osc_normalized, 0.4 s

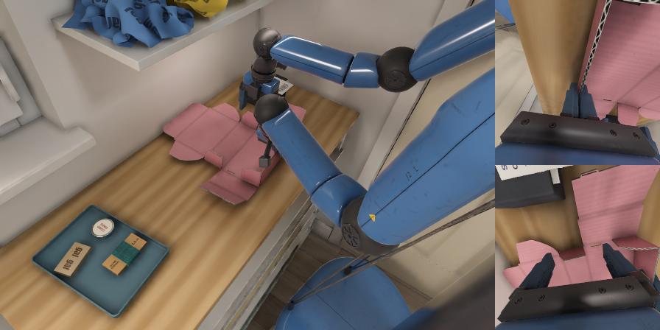R 608 -38 67, 5 1 -100, -97 -22 -5, 92. L 457 15 44, 9 -43 -90, 97 24 -2, 7. Base. Camera 93 560 674, 45 -51 -73, -70 -71 6

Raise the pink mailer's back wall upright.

[-0.082, -0.002, -0.154, -0.021, 0.066, 0.019, -0.95, 0.000, 0.000, 0.000, 0.000, 0.000, 0.000, 0.99, 0.000, 0.000, 0.000]
